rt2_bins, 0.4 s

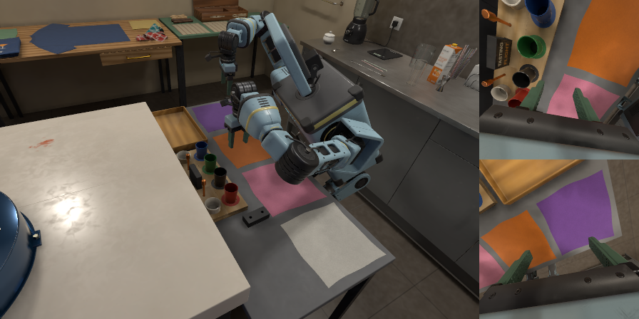R 418 -271 1007, 0 0 -100, 0 -100 0, 110. L 459 103 964, 2 -1 -100, -94 -34 -2, 57. Base. Camera 726 918 1604, -25 -72 -65, -96 27 7

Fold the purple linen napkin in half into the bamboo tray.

0 128 128 128 128 128 128 0 109 124 129 131 131 87 133 128 128 128
